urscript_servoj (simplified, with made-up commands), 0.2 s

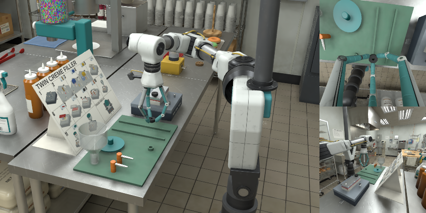R joints 88 61 -71 126 -83 103 8, 364 -196 99, 0 0 -100, -53 -85 0, 24, tips 0 -17 199, 17 10 199, -16 10 199. Torso joints 328. Base. Camera 101 1039 808, 16 -87 -46, -98 -20 2
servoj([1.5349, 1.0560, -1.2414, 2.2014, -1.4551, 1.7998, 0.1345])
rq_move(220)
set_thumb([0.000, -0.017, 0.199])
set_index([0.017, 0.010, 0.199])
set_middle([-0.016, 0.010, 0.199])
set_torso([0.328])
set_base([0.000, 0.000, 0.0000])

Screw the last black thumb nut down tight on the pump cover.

servoj([1.5472, 1.2863, -1.2190, 2.1553, -1.4398, 1.8169, -0.5730])
rq_move(241)
set_thumb([0.000, -0.007, 0.195])
set_index([0.003, 0.002, 0.195])
set_middle([-0.003, 0.001, 0.194])
set_base([0.000, 0.000, -0.0001])
